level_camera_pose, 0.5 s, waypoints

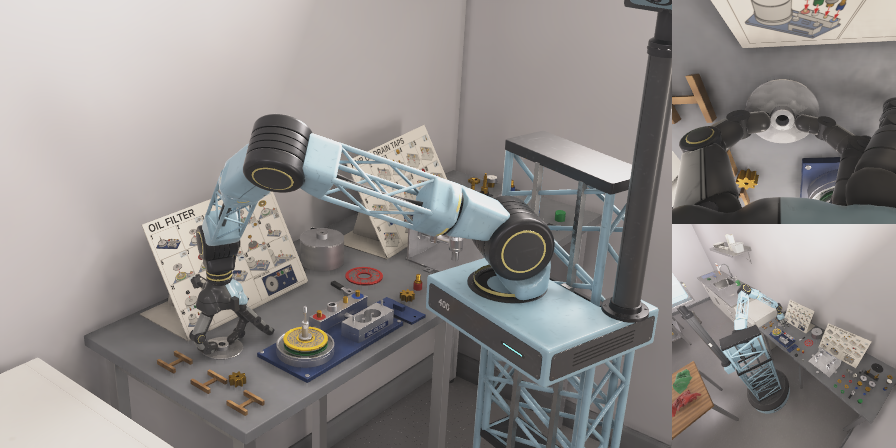R -260 1201 1947, 1 100 0, 74 0 68, 30, tips 0 -29 159, 30 124 157, 0 24 160, -30 119 162. Base. Camera 1209, 0 41 91, 100 -1 0
R435800737501600500574500568030t500500500i500500500m500500500r500500500 B500500500

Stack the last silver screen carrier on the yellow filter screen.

R435800737501600500574500568009t500509496i500493506m500485493r500497502
